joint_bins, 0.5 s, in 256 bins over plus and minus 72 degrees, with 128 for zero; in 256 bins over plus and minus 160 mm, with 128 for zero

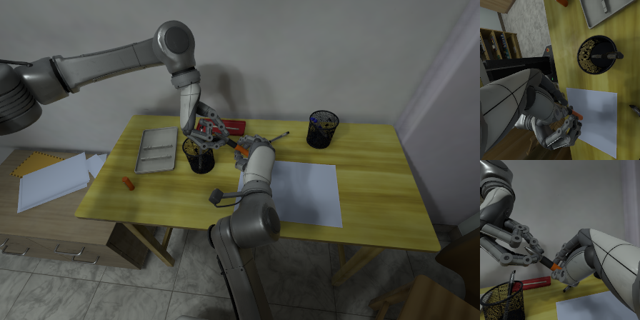R joints 1 6 -25 120 -29 -38 72, 608 -110 157, 71 50 -50, 71 -44 56, 9, tips 16 33 135, 25 59 135, 5 59 134, -12 69 132. L joints 80 29 -72 63 -64 89 -7, 609 -60 191, 2 -74 -68, 70 -47 53, 4, tips 17 -39 134, 26 -57 135, 6 -61 135, -11 -46 60. Torso joints 651. Base. Camera 199 -199 627, 61 14 -78, 16 -99 -6

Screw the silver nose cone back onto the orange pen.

128 128 128 128 128 128 128 0 128 128 128 128 128 128 128 128 128 128 128 128 128 128 128 128 128 128 128 48 128 139 130 128 117 129 128 116 130 128 129 130 128 128 128 128
